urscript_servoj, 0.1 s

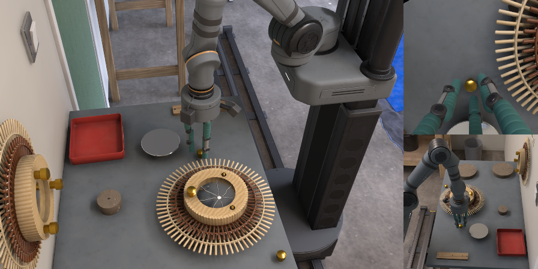R joints -48 32 34 138 -2 10 -6, 414 189 35, 0 0 -100, -32 95 0, 34. Torso joints 779. Camera 544 1011 886, -12 -71 -69, -99 16 0
servoj([-0.8418, 0.5640, 0.5876, 2.4049, -0.0263, 0.1677, -0.1045])
rq_move(187)
set_torso([0.779])

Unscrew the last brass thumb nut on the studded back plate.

servoj([-0.8808, 0.5989, 0.4593, 2.3686, -0.0878, 0.3583, 0.1785])
